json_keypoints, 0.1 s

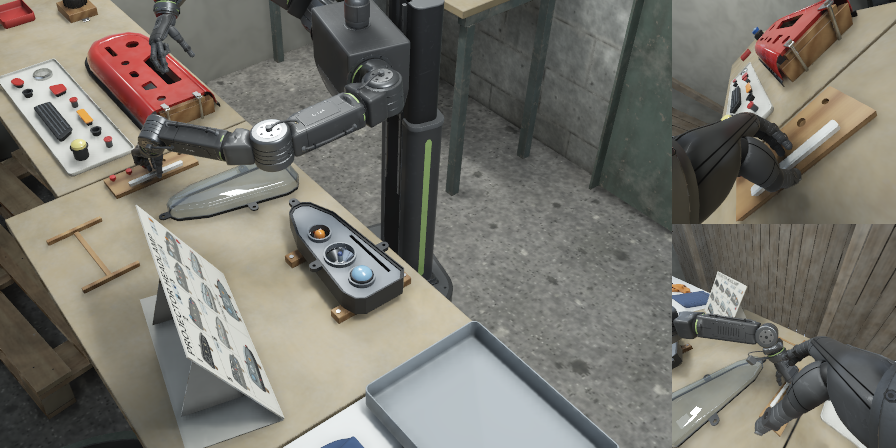R 504 -81 278, -28 47 -84, 87 50 0, 79, tips 13 -6 104, 20 85 106, 6 86 105, -9 34 55, -18 33 50. L 620 1 29, 0 0 -100, -25 97 0, 26, tips 13 -20 105, 20 -58 106, 5 -58 105, -8 -34 55, -18 -32 50. Base. Camera 744 1716 1311, -25 -70 -67, -93 36 -3
{"right": {"points": [537.6, -137.9, 378.7, 461.4, -105.8, 278.6, 547.2, -56.2, 278.2], "thumb": [12.6, -6.5, 104.4], "index": [19.9, 85.0, 105.6], "middle": [5.5, 85.5, 105.0], "ring": [-8.6, 34.0, 55.4], "little": [-18.2, 32.9, 49.9]}, "left": {"points": [620.3, 0.8, 148.7, 614.6, 23.3, 28.8, 626.0, -20.8, 28.6], "thumb": [13.0, -20.1, 104.6], "index": [19.9, -58.5, 105.6], "middle": [4.9, -58.2, 105.2], "ring": [-8.2, -33.6, 55.3], "little": [-17.6, -32.4, 49.8]}, "base": [0.0, 0.0, 0.000]}

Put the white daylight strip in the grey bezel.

{"right": {"points": [537.5, -137.9, 378.8, 461.2, -106.0, 278.6, 547.3, -56.4, 278.2], "thumb": [12.7, -6.8, 104.9], "index": [19.9, 85.3, 106.1], "middle": [5.5, 85.8, 105.5], "ring": [-8.7, 34.0, 55.5], "little": [-18.0, 32.9, 50.0]}, "left": {"points": [620.1, 1.3, 145.7, 614.4, 24.0, 25.8, 625.9, -20.4, 25.6], "thumb": [13.0, -20.7, 104.6], "index": [19.9, -58.6, 105.5], "middle": [4.9, -58.3, 105.1], "ring": [-8.3, -33.5, 55.5], "little": [-17.4, -32.4, 49.8]}}
